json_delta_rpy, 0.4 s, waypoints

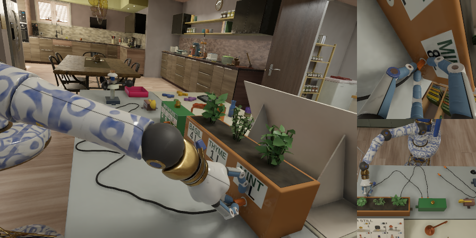R 729 -346 54, 73 18 -66, 52 -77 37, 21, tips 0 -8 148, 29 16 146, -12 9 147. Base. Camera 486 -694 376, 25 91 -33, 97 -22 11

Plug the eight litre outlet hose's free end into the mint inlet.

{"arm": {"position": {"x": -1.0, "y": 0.4, "z": 1.9}, "rotation": {"roll": 0.1, "pitch": 0.0, "yaw": 0.0}, "grip": 0.16, "thumb": {"thumb_x": 0.0, "thumb_y": -14.3, "thumb_z": -2.6}, "index": {"index_x": -14.0, "index_y": -8.0, "index_z": 1.0}, "middle": {"middle_x": -5.4, "middle_y": -0.7, "middle_z": -0.7}}, "base": {"forward": -0.5, "left": 0.1, "turn_left": 0.0}}
